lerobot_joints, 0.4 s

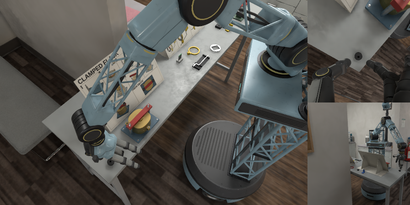R joints -40 54 7 86 -7 42 -146, 588 528 72, -4 -1 -100, -96 -27 5, 44, tips 0 -35 176, 30 124 157, 0 32 178, -30 124 157. Torso joints 656. Base. Camera 303 749 924, 20 -53 -83, -93 -36 0
{"j1.pos": -39.8, "j2.pos": 54.2, "j3.pos": 7.2, "j4.pos": 86.1, "j5.pos": -6.9, "j6.pos": 42.4, "j7.pos": -146.1, "grip.pos": 29, "thumb_x.pos": 0.0, "thumb_y.pos": -34.7, "thumb_z.pos": 175.8, "index_x.pos": 30.3, "index_y.pos": 124.4, "index_z.pos": 157.0, "middle_x.pos": 0.0, "middle_y.pos": 32.3, "middle_z.pos": 177.9, "ring_x.pos": -30.3, "ring_y.pos": 124.4, "ring_z.pos": 157.2, "t1.pos": 656.4, "forward.pos": 0.0, "left.pos": 0.0, "turn_left.pos": 0.0}

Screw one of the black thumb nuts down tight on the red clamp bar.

{"j1.pos": -40.0, "j2.pos": 57.3, "j3.pos": 7.2, "j4.pos": 85.6, "j5.pos": -7.7, "j6.pos": 39.9, "j7.pos": -145.4, "grip.pos": 28, "thumb_x.pos": 0.0, "thumb_y.pos": -34.3, "thumb_z.pos": 176.1, "index_x.pos": 30.3, "index_y.pos": 125.5, "index_z.pos": 157.0, "middle_x.pos": 0.0, "middle_y.pos": 32.6, "middle_z.pos": 177.9, "ring_x.pos": -30.3, "ring_y.pos": 124.9, "ring_z.pos": 157.2, "t1.pos": 656.5, "forward.pos": 0.0, "left.pos": 0.0, "turn_left.pos": 0.0}
